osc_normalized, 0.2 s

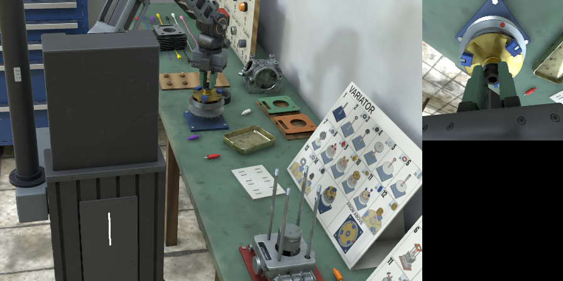R 320 -367 137, 1 1 -100, -55 -84 -1, 18. Base. Camera -1361 121 946, 83 -25 -50, -26 -96 6

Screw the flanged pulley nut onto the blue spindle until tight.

[0.000, 0.002, -0.001, -0.002, 0.006, -0.200, 0.40, 0.000, 0.000, 0.000]
